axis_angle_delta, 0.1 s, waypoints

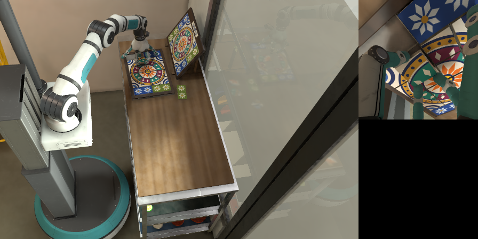R 453 542 60, 1 -15 -99, 6 -99 15, 53, tips 0 -35 147, 101 -33 139, 21 27 147, -20 27 146, -104 -34 137. Base. Camera 302 -840 1539, 17 53 -83, 98 -18 9

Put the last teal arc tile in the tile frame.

position: 0.0 0.2 -0.2; rotation: 0.94 0.08 -0.34 0.2; gripper: 3.9; thumb: 0.0 0.5 -0.1; index: 0.0 0.0 0.0; middle: -0.1 -0.3 -0.1; ring: 0.1 -0.4 -0.1; little: -0.2 0.0 -0.1
base: 0.0 -0.1 0.0
